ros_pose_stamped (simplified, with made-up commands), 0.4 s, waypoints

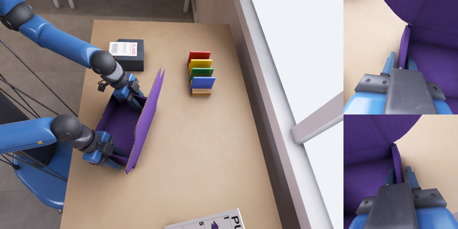R 441 -131 28, 55 -8 -83, -14 -99 0, 32. L 468 106 25, 54 -8 -84, -14 -99 1, 32. Base. Camera 586 -327 769, 1 48 -88, 99 13 8
right_pose: {position: {x: 0.4411, y: -0.1307, z: 0.0278}, orientation: {x: 0.954, y: -0.068, z: 0.292, w: 0.020}}
right_gripper: {position: 0.0321}
left_pose: {position: {x: 0.4682, y: 0.1063, z: 0.0254}, orientation: {x: 0.957, y: -0.066, z: 0.283, w: 0.024}}
left_gripper: {position: 0.0321}
base: {forward: 0.0000, left: 0.0000, turn_left: 0.000}

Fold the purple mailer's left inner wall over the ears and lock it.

right_pose: {position: {x: 0.4415, y: -0.1319, z: 0.0206}, orientation: {x: 0.951, y: -0.068, z: 0.300, w: 0.023}}
left_pose: {position: {x: 0.4708, y: 0.1125, z: 0.0102}, orientation: {x: 0.948, y: -0.082, z: 0.306, w: -0.044}}
